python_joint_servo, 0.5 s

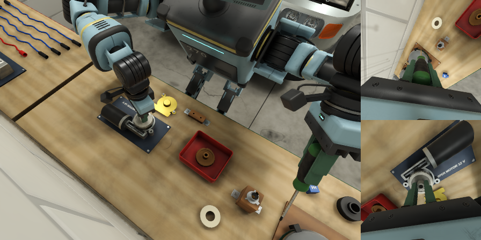R joints 141 17 -99 96 -73 85 -82, 488 -29 929, 1 -1 -100, -36 -93 1, 17. L joints 161 65 -88 106 89 -109 146, 489 407 1142, 43 20 -88, -83 -28 -48, 29. Torso joints 322. Base. Camera 725 272 1494, -45 -28 -85, -57 82 3
right.servo_j([2.466, 0.291, -1.727, 1.673, -1.275, 1.492, -1.430])
right.gripper.move(0.017)
left.servo_j([2.811, 1.139, -1.535, 1.851, 1.560, -1.900, 2.551])
left.gripper.move(0.029)
torso.move(0.322)
base.move(0.000, 0.000, 0.000)

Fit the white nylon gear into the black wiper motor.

right.servo_j([2.424, 0.293, -1.751, 1.692, -1.320, 1.454, -1.415])
right.gripper.move(0.000)
left.gripper.move(0.000)
